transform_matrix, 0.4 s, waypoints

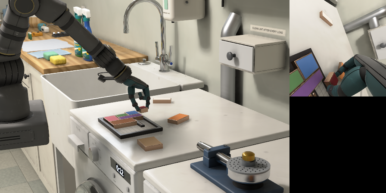R 494 -65 903, 10 -32 -94, 96 28 1, 13, tips 13 20 104, 12 55 105, 6 36 55. Base. Camera 127 -1579 1373, 23 93 -27, 97 -25 -4
matrix: -0.258 0.961 0.102 0.494 0.904 0.278 -0.324 -0.065 -0.339 0.008 -0.941 0.903; gripper: 0.013; thumb: 0.013 0.020 0.104; index: 0.012 0.055 0.105; middle: 0.006 0.036 0.055
base: 0.000 0.000 0.000

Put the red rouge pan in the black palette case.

matrix: -0.183 0.981 0.067 0.454 0.922 0.195 -0.334 -0.121 -0.340 0.001 -0.940 0.897; gripper: 0.000; thumb: 0.013 0.031 0.101; index: 0.014 0.044 0.102; middle: 0.006 0.037 0.053
